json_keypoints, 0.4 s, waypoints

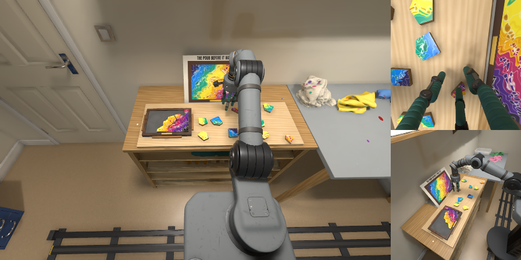R 707 -48 87, -1 1 -100, 74 67 0, 48. Base. Camera 12 167 813, 58 -2 -82, -3 -100 0
{"arm": {"points": [708.1, -48.9, 207.5, 682.0, -71.0, 87.5, 732.6, -25.2, 87.5]}, "base": [0.0, 0.0, 0.000]}

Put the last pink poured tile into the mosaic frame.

{"arm": {"points": [721.5, -111.2, 189.6, 689.9, -127.5, 70.0, 750.5, -95.9, 69.2]}, "base": [0.0, -0.1, 0.000]}
